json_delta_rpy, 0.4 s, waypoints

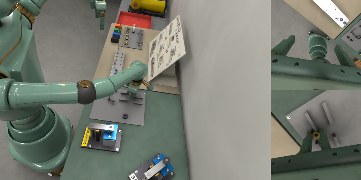R 634 -72 879, 0 1 -100, -48 -88 -1, 21. L 466 240 1146, 0 0 -100, 17 -98 0, 110. Base. Camera 447 -652 1653, 20 61 -76, 98 -16 13

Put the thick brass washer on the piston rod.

{"right": {"position": {"x": -4.2, "y": -6.9, "z": 25.3}, "rotation": {"roll": -0.5, "pitch": -0.1, "yaw": 0.0}, "grip": 0.00}, "left": {"position": {"x": -0.2, "y": -0.5, "z": -0.1}}, "base": {"forward": 0.0, "left": -0.1, "turn_left": 0.0}}
